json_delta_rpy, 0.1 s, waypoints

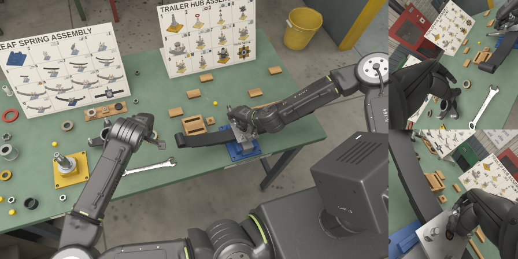R 478 -6 96, 7 3 -100, 91 40 8, 5, tips 13 27 90, 15 53 92, 6 38 53, -8 36 47, -18 35 42. L 452 308 233, 1 0 -100, -91 42 -1, 6, tips 12 -26 104, 13 -52 105, 5 -36 63, -8 -34 56, -18 -33 50. Base. Camera 39 318 988, 45 -17 -88, -30 -95 3

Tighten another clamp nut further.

{"right": {"position": {"x": 0.2, "y": 1.0, "z": -2.5}, "rotation": {"roll": -0.1, "pitch": 0.1, "yaw": -13.4}, "grip": 0.00, "thumb": {"thumb_x": 5.5, "thumb_y": 23.5, "thumb_z": -15.9}, "index": {"index_x": 6.0, "index_y": -23.7, "index_z": -17.5}, "middle": {"middle_x": 0.0, "middle_y": 0.1, "middle_z": 0.0}, "ring": {"ring_x": -0.2, "ring_y": -1.7, "ring_z": 1.8}, "little": {"little_x": 0.3, "little_y": 0.0, "little_z": -0.1}}, "left": {"position": {"x": 0.5, "y": 0.6, "z": -0.5}, "rotation": {"roll": 0.0, "pitch": 0.2, "yaw": -0.4}, "grip": 0.06, "thumb": {"thumb_x": -0.4, "thumb_y": -0.2, "thumb_z": 0.4}, "index": {"index_x": -0.5, "index_y": -0.6, "index_z": 0.1}, "middle": {"middle_x": -0.1, "middle_y": 0.2, "middle_z": -0.7}, "ring": {"ring_x": -0.1, "ring_y": 0.1, "ring_z": -0.7}, "little": {"little_x": 0.4, "little_y": 0.0, "little_z": 0.0}}, "base": {"forward": -0.1, "left": -0.1, "turn_left": 0.0}}
